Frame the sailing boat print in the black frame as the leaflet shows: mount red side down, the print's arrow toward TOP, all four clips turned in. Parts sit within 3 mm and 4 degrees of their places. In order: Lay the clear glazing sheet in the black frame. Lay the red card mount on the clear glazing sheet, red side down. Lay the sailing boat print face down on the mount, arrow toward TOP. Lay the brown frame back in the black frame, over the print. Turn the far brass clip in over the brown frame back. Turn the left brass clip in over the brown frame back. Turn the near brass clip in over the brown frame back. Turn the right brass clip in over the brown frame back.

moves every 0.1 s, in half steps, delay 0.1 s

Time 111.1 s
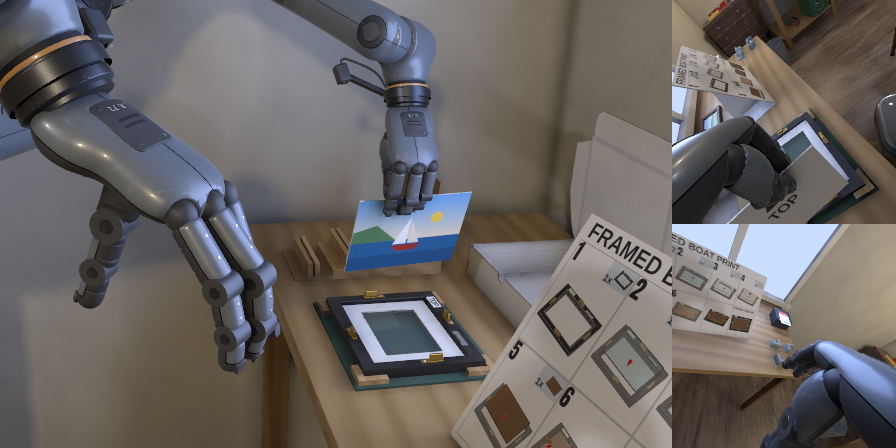C521 R477564373500600500594501465096t517487622i529606623m506607625r482607621e371526352 L525604539487597521460476589000t517461623i524447625m506448624r487450621e451523591

L515508437504418505500
L517506437504416505500
L517506441504416505500
L517508441502420506500
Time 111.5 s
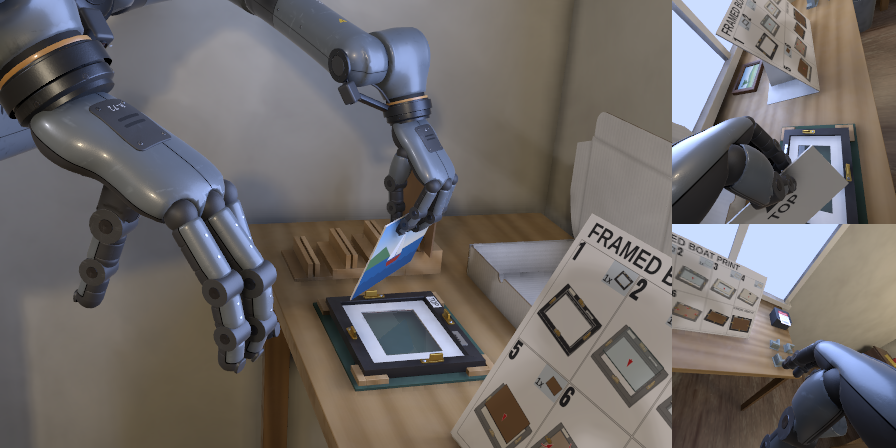C521 R477564373500600500594501465096t517487622i529606623m506607625r482607621e371526352 L528605527474596514421471555000t517461623i524447625m506448624r487451621e455530590

L515510448500428506500t502482493i499512495r500504498e537550474
L509522464500448504500
L504530479501468502500
L501522491
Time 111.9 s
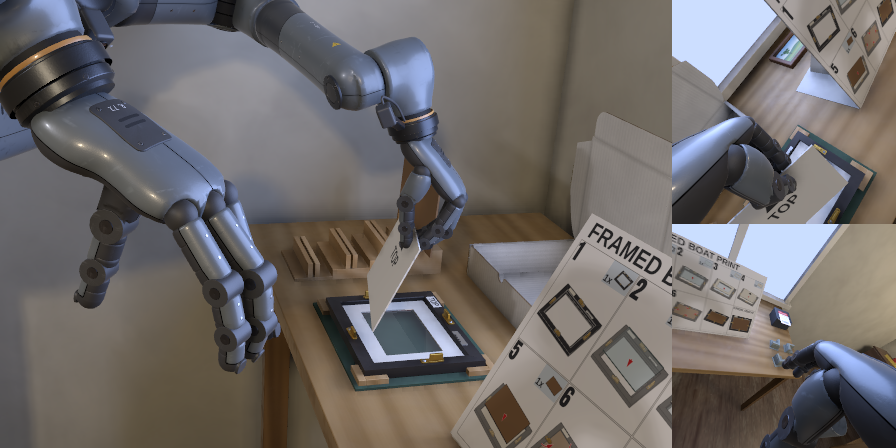C521 R478564373500600500594501465096t517487622i529606623m506607625r482607621e371526352 L530608516466594499406467509000t517461623i524447625m506448624r487451621e462540585

hold
L498502501500500500500
L498500501
L500500500
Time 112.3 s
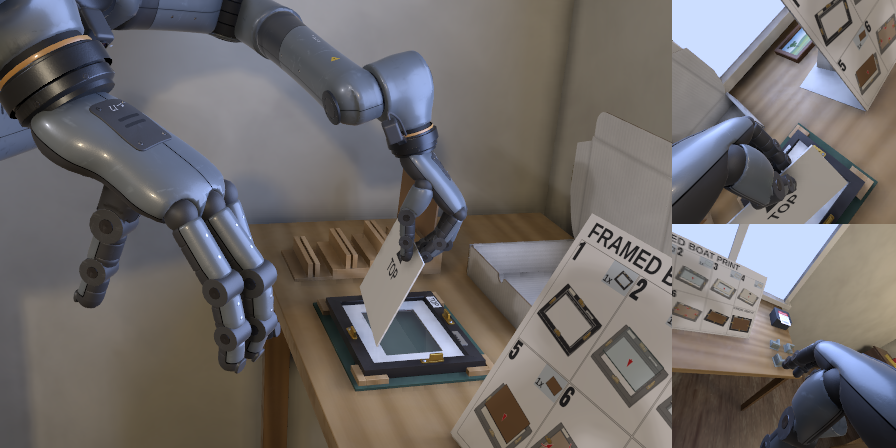C521 R477564373500600500594501465096t517487622i529606623m506607625r482607621e371526352 L530611514466594497406466503000t517461623i524447625m506448624r487451621e463543584

L503508501498502501500
L504516500498504501500
L504518500
L502516499500504500500
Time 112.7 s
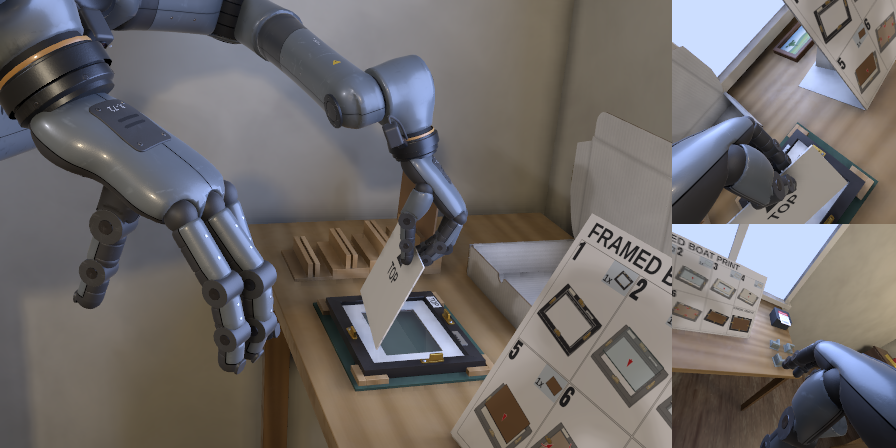C521 R477564373500600500594501465096t517487622i529606623m506607625r482607621e371526352 L531613515466594497406466504000t517461623i524447625m506448624r487451621e463544584

L502516499
L500518500499500498500
L498514501499498498500
L496508502500494500500
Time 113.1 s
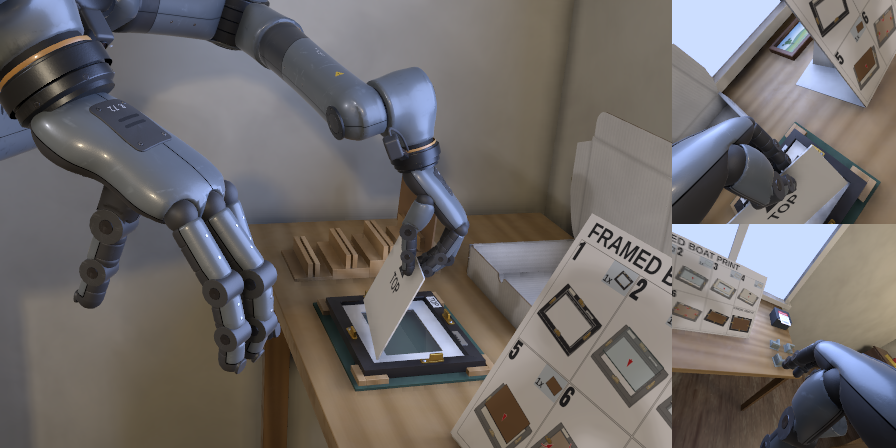C521 R478564373500600500594501465096t517487622i529606623m506607625r482607621e371526352 L531617515466594497406466505000t517461623i524447625m506448624r487451621e463546583

L491502504500486500500
L487500505500480500500
L487500505500480500500
L487500505500484500500
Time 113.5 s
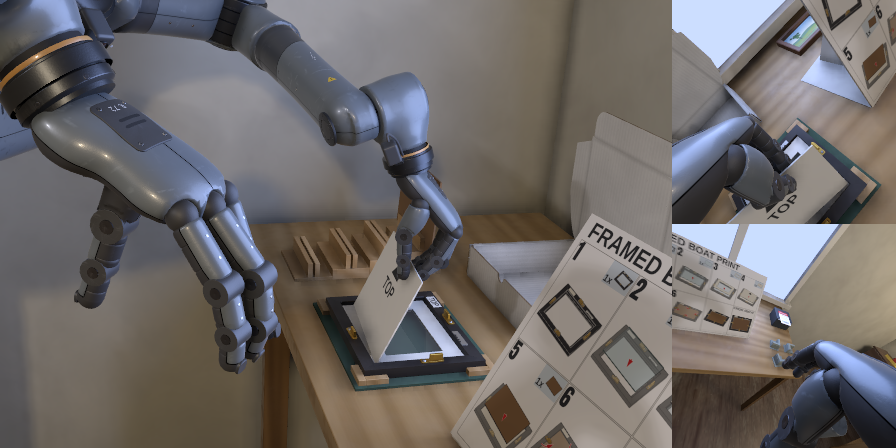C521 R478564373500600500594501465096t517487622i529606623m506607625r482607621e371526352 L529618515467594494406467495000t517461623i524447625m506449624r487451621e462546584

L493500505500490500500
hold
hold
hold
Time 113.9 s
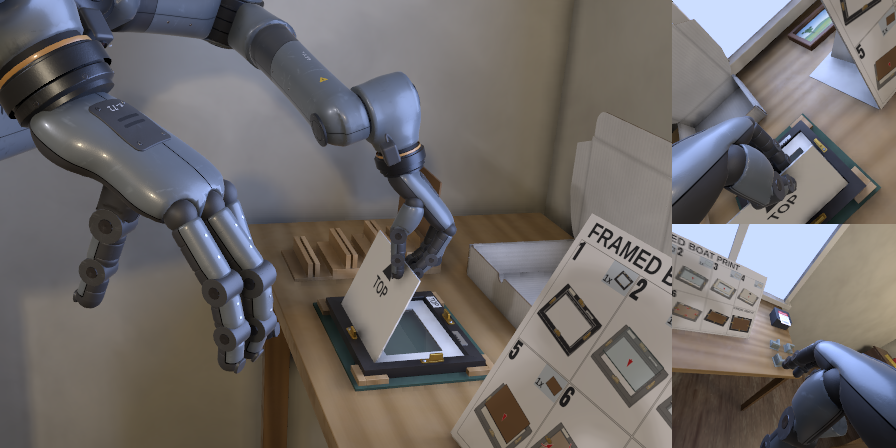C521 R478564373500600500594501465096t517487622i529606623m506607625r482607621e371526352 L528618516467594492406467489000t517461623i524447625m506449624r487451621e461546585

L504506498502496499500t502486495i499509496m500502499r500503498
L510514498503490497500t500495499i500503499m500501500r500501500
L513522499504488494500t500501500i500499500m500499500r500499500
L514532498506490493500t500501500i500498500m500499500r500499500
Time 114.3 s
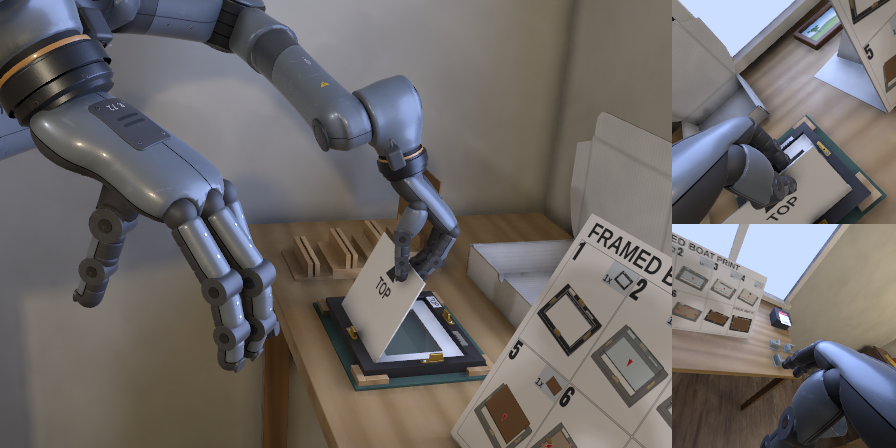C521 R477563373500600500594500465096t517487622i529606623m506607625r482607621e371526352 L530620516470595492406469484000t517463624i524447625m506448625r487449622e462548584

L517540499507490491500t501501500i500498500m500498500r500499499
L519542499507490491500t501501500i500497500m500497500r500499499
L515542500504492490500t500505499i501493500m500493500r500495500
L512540504502496488500t500511499i501487500m500488500r498481501
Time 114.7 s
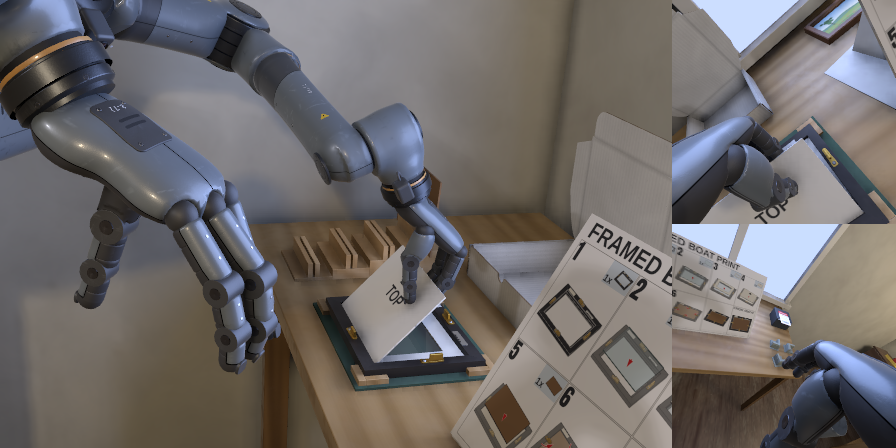C521 R478564373500600500594501465096t517487622i529606623m506607625r482607621e371526352 L535628516477597494406476476007t517467624i524442625m506444624r487445621e463555580

L510540504503500490500t500518499i502482499m500484500r498475500
L508538503503500490500t500524499i502478498m500483500r498480499
L507530501503500492500t500521500i502479499m500482500r499489499
L505522502502500495500i501487500m500484500r499489499
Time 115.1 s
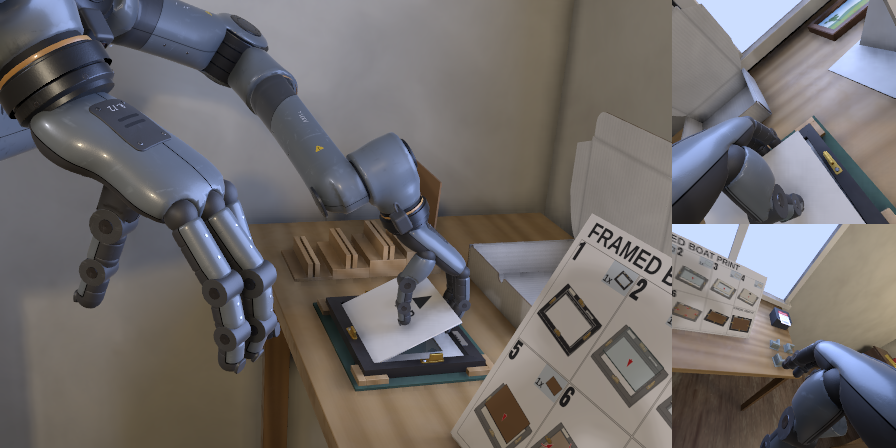C521 R478564373500600500594501465096t517487622i529606623m506607625r482607621e371526352 L537637517483598496405483475053t517490623i527418624m506424625r485421621e463560579

L507510501500500496500t500504501i500495501
L508504503i500500501e504496498
L510500504t500498500r500498500
L512498504t500499500
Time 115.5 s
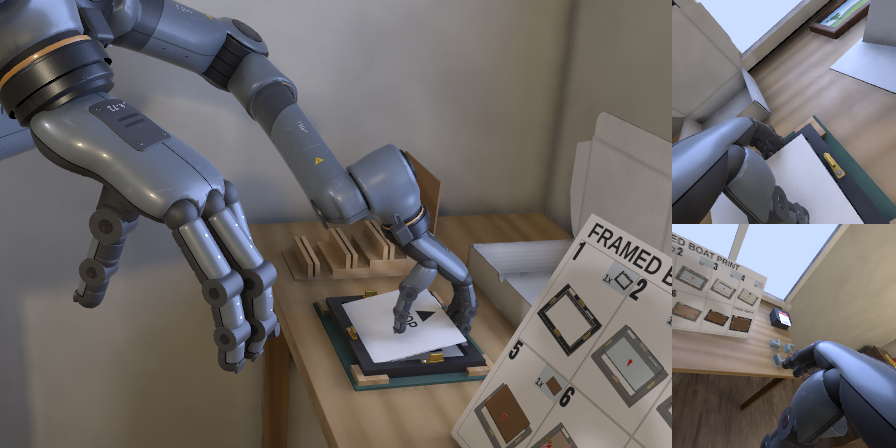C521 R477563373500600500594501465096t517487622i529606623m506607625r482607621e371526352 L539638517485599496404485475064t517494624i527413625m506414625r484413621e463560578

L512498502
L512492502
L512482502
L510470503
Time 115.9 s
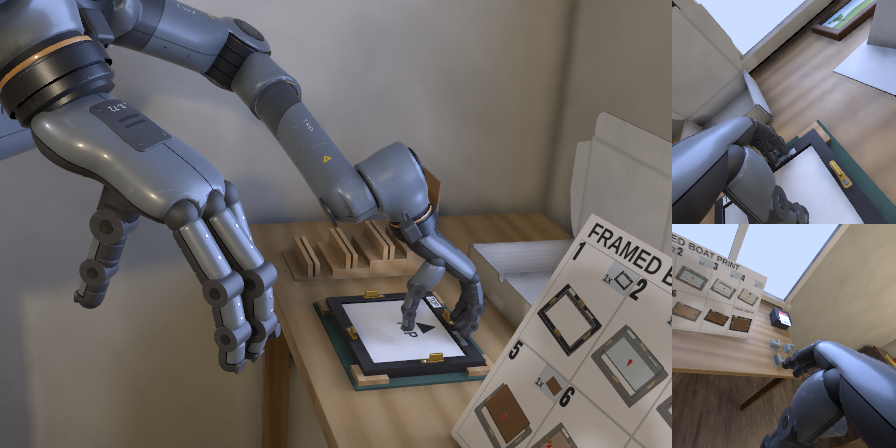C521 R478564373500600500594501465096t517487622i529606623m506607625r482607621e371526352 L541636518485599496404485475064t517494624i527413625m506413625r484413621e464559578

L505454502
L501446502
L498462501
L498486501
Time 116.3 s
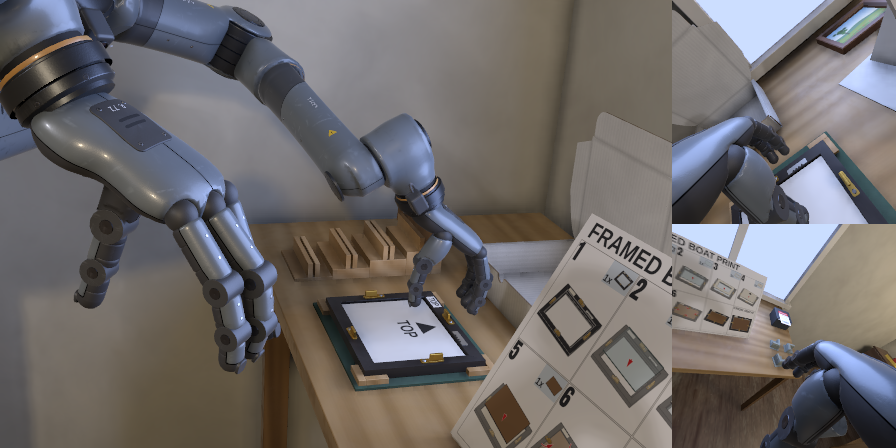C521 R477564373500600500594501465096t517487622i529606623m506607625r482607621e371526352 L542627518485599496404485475064t517494624i527413625m506413625r484413621e464555579

hold
hold
L500486522t500497500i500503500m500503500r500503500
L499468546t500492500i499508500m500508500r501509500
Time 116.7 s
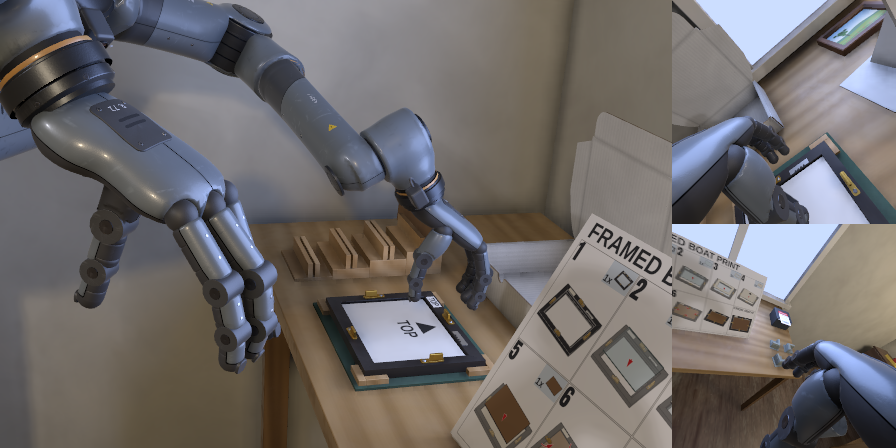C521 R478564373499600500594501465096t517487622i529606623m506607625r482607621e371526352 L542625519485599496404485475063t517493624i527414625m506414625r484413621e464554581

L498452570501500497500t500488500i499512500m500512500r501512500
L497444583t500489500i499512500m500512500r501512500
L498440585501500497500t500490500i499511500m500510500r501510500e465414536
L500440584501500497500t500492500i499505500m500505500r500505500
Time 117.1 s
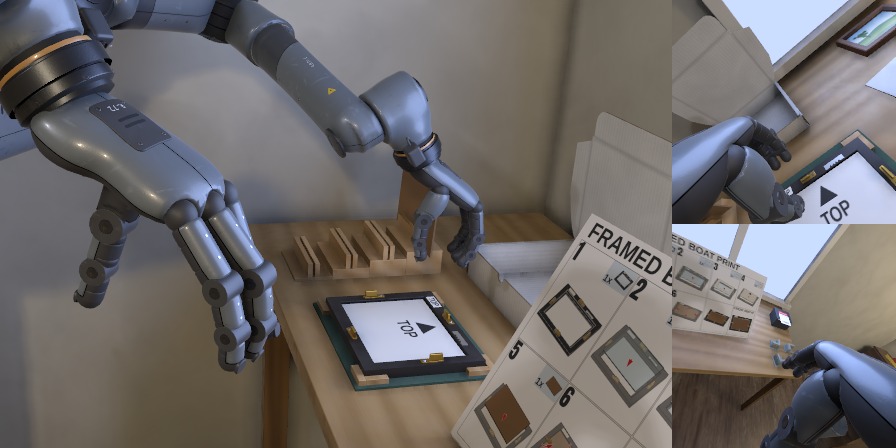C521 R477563373500600500594501465096t517487622i529606623m506607625r482607621e371526352 L542614536487599497404487475036t517481624i526428625m506428625r485427621e457539589

L501442586501500497500t500498500i500503500m500503500r500503500
L500444589m500501500
L499448593501500497500t500497499i500504499m500502499r500501500
L498456596500500496500t500498500i500501500m500501500
